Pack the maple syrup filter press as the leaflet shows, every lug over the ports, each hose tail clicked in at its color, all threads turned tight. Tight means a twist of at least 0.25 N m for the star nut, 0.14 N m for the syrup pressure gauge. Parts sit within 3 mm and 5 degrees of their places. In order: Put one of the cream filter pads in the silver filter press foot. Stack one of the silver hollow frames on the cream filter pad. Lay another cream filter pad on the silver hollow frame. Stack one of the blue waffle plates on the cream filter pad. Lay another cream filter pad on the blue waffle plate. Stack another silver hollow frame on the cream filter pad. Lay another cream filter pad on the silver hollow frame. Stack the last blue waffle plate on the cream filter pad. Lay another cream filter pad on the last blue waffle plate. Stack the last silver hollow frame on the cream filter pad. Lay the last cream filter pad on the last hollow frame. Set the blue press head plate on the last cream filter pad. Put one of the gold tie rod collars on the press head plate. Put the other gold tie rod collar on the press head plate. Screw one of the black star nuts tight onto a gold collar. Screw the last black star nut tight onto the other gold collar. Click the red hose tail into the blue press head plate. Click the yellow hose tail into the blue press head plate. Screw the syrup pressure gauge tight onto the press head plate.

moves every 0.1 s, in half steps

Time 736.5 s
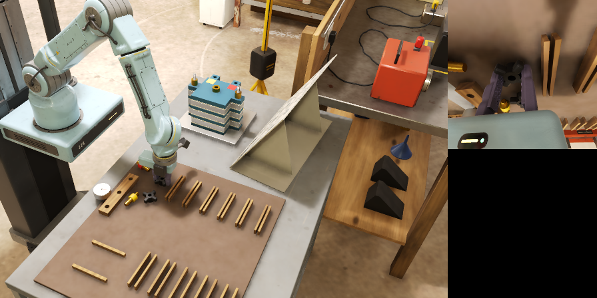C542 R469737477500600500594500465028e434621511

R501458502
R503438508500498500500
R506436517500496500500
R511430533500492500500
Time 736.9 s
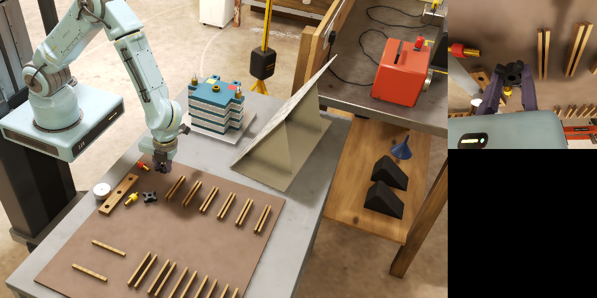C542 R470724480500600500595500467028e429614517

R516420552501486502500
R518414567499480503500
R522420576499478503500
R520436577499478503500
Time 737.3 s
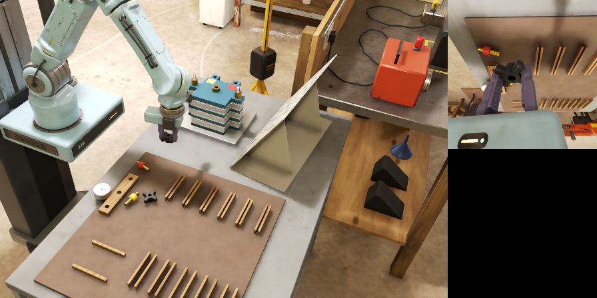C542 R474706495499600500598501482028e422605528

R518452571499478503500
R519460573501478502500
R521458583501474502500
R521456595499470503500
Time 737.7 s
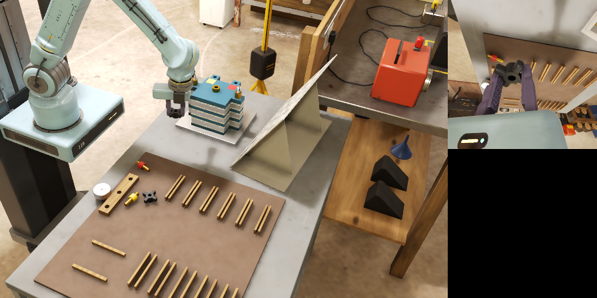C542 R479696513497600499600503501028e417601537

R523456601498468501500
R521464595500470500500
R517472584500474500500
R516480579500474500500
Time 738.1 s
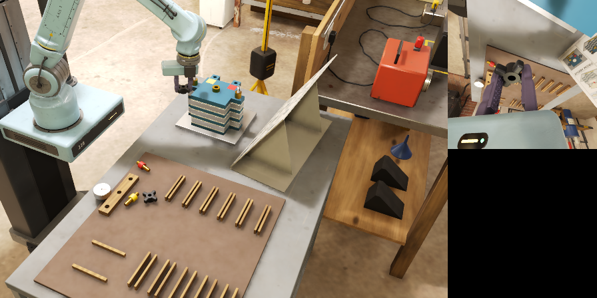C542 R483688533497600498597503522028e413598544

R517482588502470499500
R517488600502466499500
R518494609503462498500
R518502604503464498500
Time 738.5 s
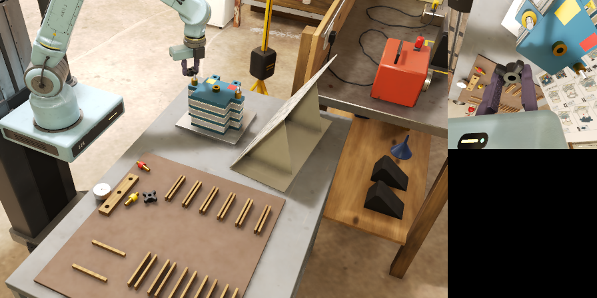C542 R487686555499600499588502548028e414599550

R514506590503468498500
R511506564503478498500
R504504526502492499500
R500502504500498500500
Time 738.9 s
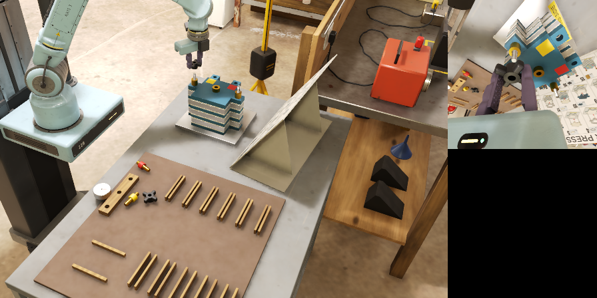C542 R488687566500600500581500559028e416600554

hold
hold
R501508497
R501518497
R500518500
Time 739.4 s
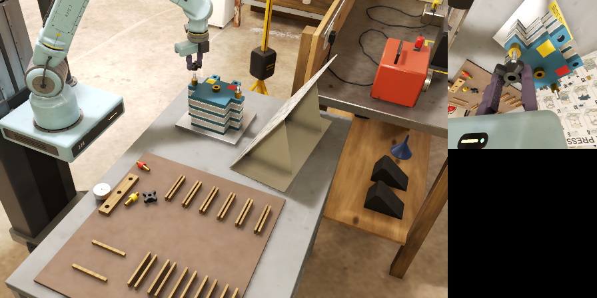C542 R488689566500600500581500559028e417600554

R500512500
R500510500
R500512500
R500512500
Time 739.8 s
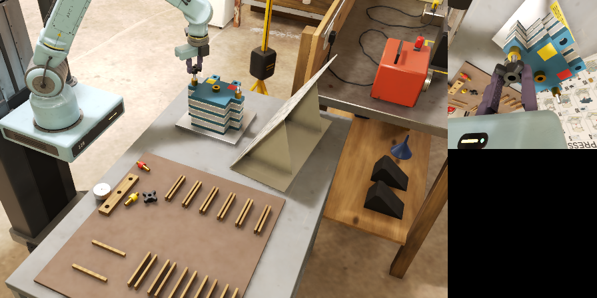C542 R488692566500600500581500559028e418601554

R500510500
R500508500
hold
R500500500
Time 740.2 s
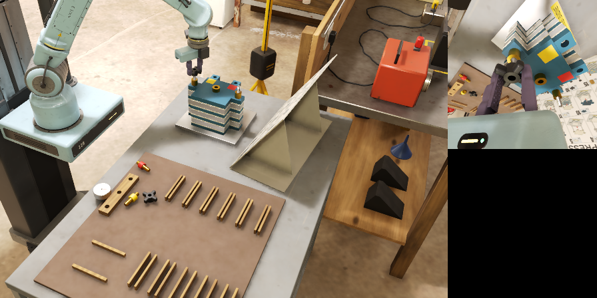C542 R488694566500600500581500559028e419602554

hold
R500500500
R500510500
R500518500
R500518500
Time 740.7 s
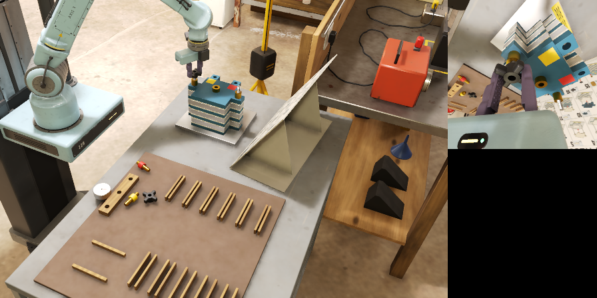C542 R488696566500600500581500559028e420602554

R500512500
R500506500
hold
hold
R503504493500548500500
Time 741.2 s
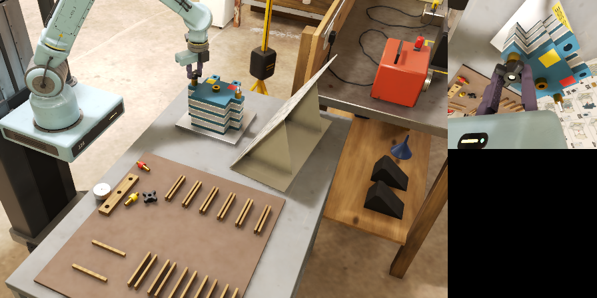C542 R488697566500600500581500559028e420602555

R504502488500596500500
R503502486500614500500
R500502486500616500500
R496502486500616500500
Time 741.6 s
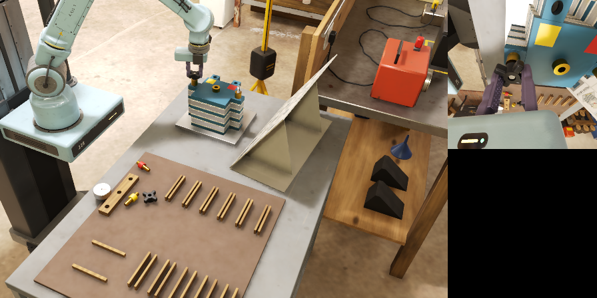C542 R489697563500600500599500484028e420603559

R494502487500616500500
R491502489500616500500
R490502492500606500500
R492502495500566500500
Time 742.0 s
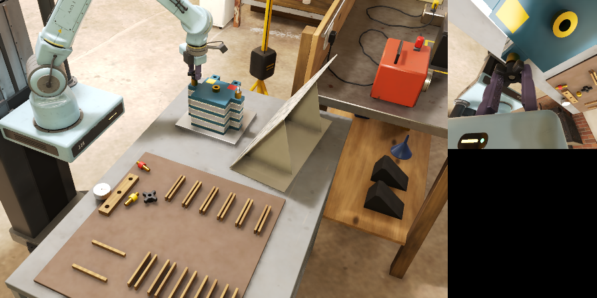C542 R487697561500600500552500415028e419603565

hold
R500502500500502500500
hold
R500502500500500500522
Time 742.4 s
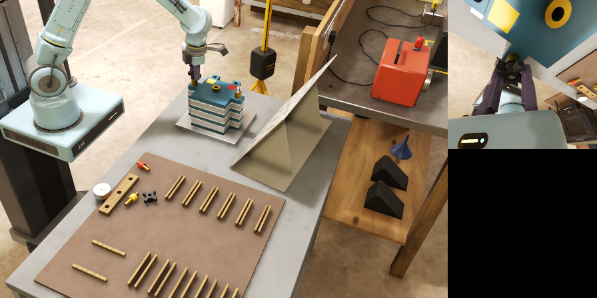C542 R487697561500600500544500410028e418603565

hold
hold
hold
R498502501500496500500
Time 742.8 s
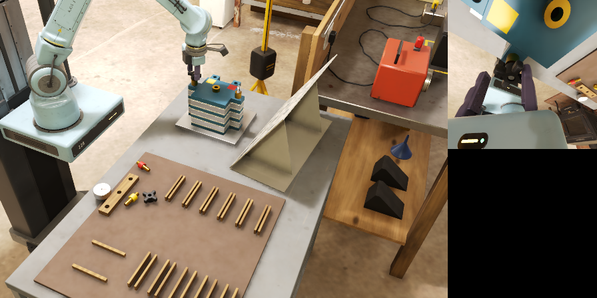C542 R487697561500600500544500410050e418603565

R492502495500482500500
R483500492500468500500
R468500498500462500500
R459500514500462500500
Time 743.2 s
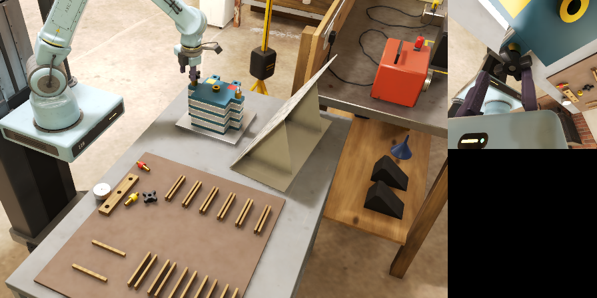C542 R482698560500600500563500423050e416601563

R467500535500462500500
R485500547500462500500
R511500548500464500500
R534500535501464502500
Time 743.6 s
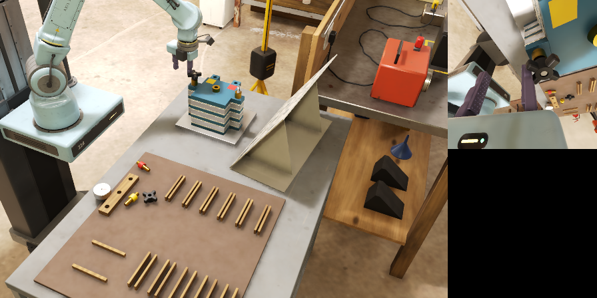C542 R481698569500600500583500444050e413600564

R547500511501462502500
R548502487500462500500
R534502464499464498500
R518502449500464500500
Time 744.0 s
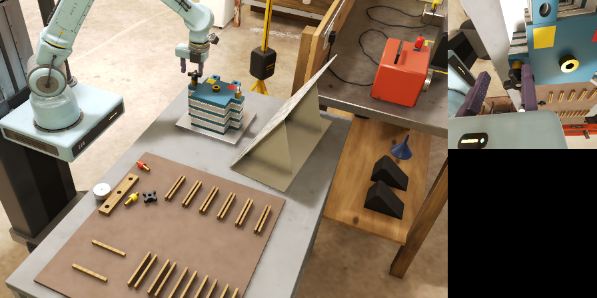C542 R489698566500600500595500470050e420603562

R490500450500464500500
R467500459500462500500
R453500482500462500500
R452500506500462500500
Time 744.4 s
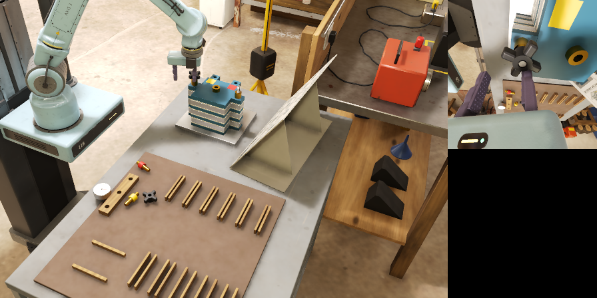C542 R483698559500600500600500498050e417601556

R461500529500464500500
R481500545500464500500
R508502547498462501500
R530500540500462500500
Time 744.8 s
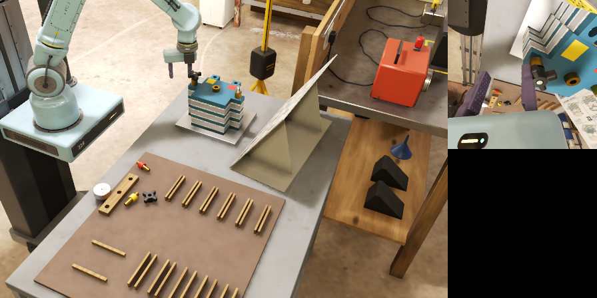C542 R481698567500600500596500527050e414599557

R547500518500464500500
R551502492500464500500
R542502469500462500500e530514472
R524500452500462500500
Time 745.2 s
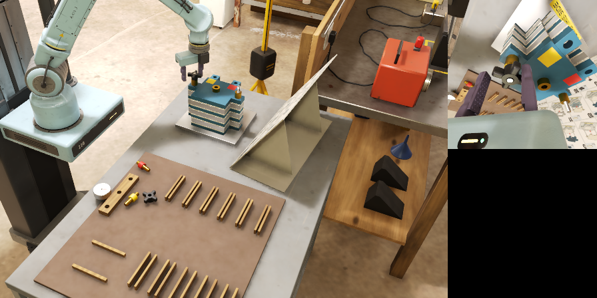C542 R490698565500600500585500553050e421603555

R496500448500464500500
R474502458500464500500
R456500478500464500500
R451500500500464500500
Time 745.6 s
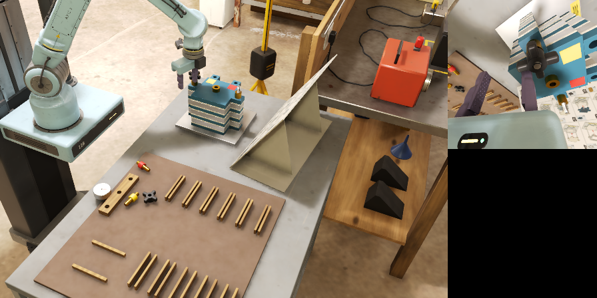C542 R484698558500600500567500575050e418601549

R462500526500462500500
R478500544500462500500
R505500549500464500500
R526500542500464500500
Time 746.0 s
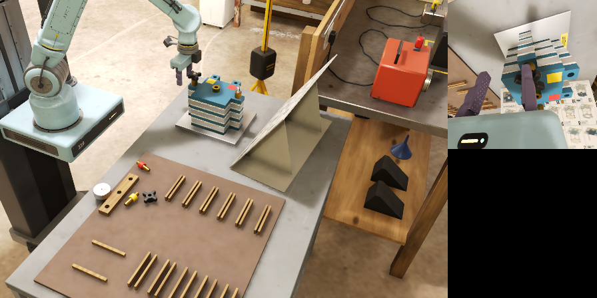C542 R481698566500600500543500590050e416600550

R545500524500462500500
R552502501500462500500
R545502474500464500500
R527500457500464500500
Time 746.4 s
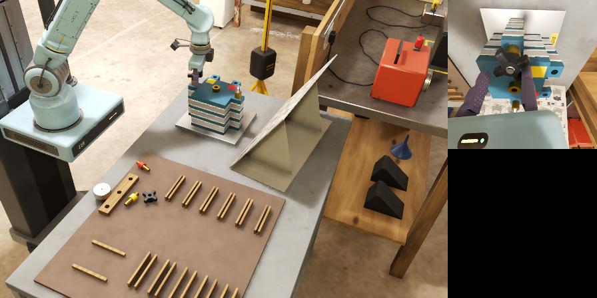C542 R491699565500600500515500599050e423604549

R500500451500462500500
R479500454499464498500
R460500473499464498500
R451500497500464500500
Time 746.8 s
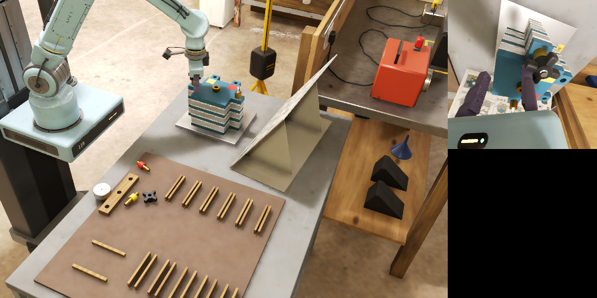C542 R485699557500600500486500599050e420602544

R458500524500462500500
R474500542500462500500
R499500548498464501500
R519500545500462500500
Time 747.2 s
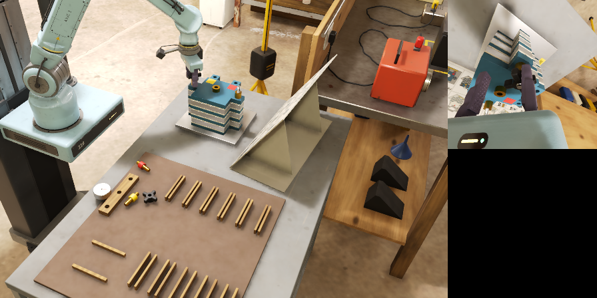C542 R482699565500600499459501591050e417600545

R519500526500462500500
R507500507500466500500
R499500498502480499500
hold
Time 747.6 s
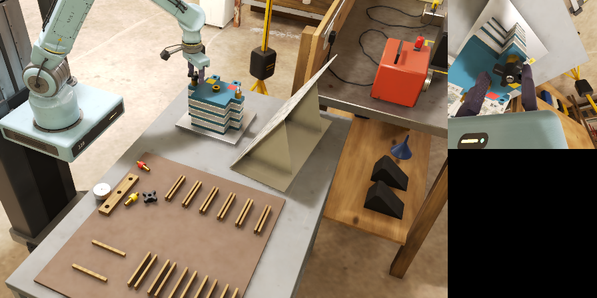C542 R483699567500600500441500581050e420602544

hold
hold
R500500500500500500460
R500500500500500500460
R500500500500500500460
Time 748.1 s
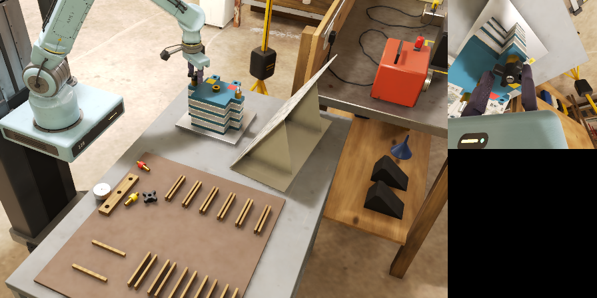C542 R483699567501600500441500581038e419602544

R500500500500500500462
hold
hold
R502500503500522500500
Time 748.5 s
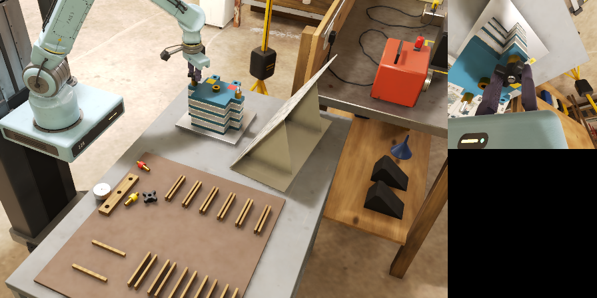C542 R483699567501600500441500581028e419602544

R508500505501562502500
R511500503501590502500
R513500502500598500500
R513500499500600500500
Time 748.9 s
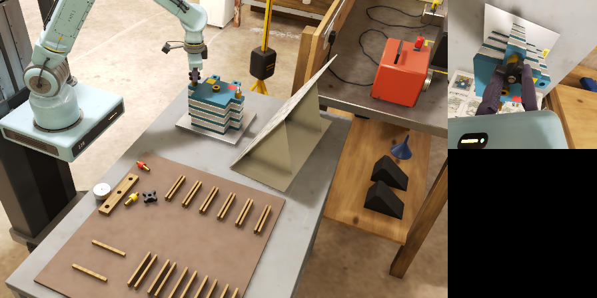C542 R485699567500600500496500600028e420602548

R512500497500600500500
R511500495500598500500
R512502493500600500500
R509500492500600500500
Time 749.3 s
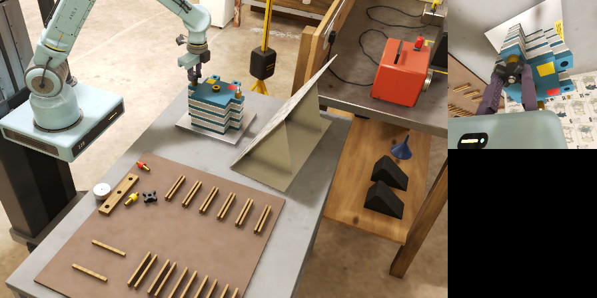C542 R488699567500600500566500575028e421603553

R508500490500600500500
R505500490500596500500
R503500489500598500500
R501500490500578500500
